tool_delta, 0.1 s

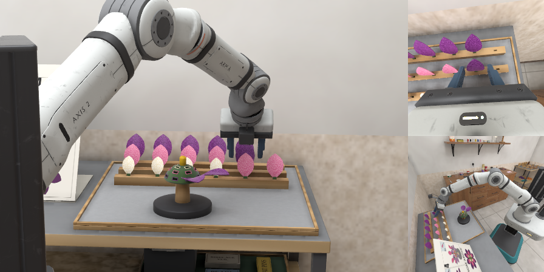R 98 388 1473, 4 80 59, 100 -1 -6, 53. Camera 464, 0 23 97, 100 -1 0

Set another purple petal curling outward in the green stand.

R500500504500500500500
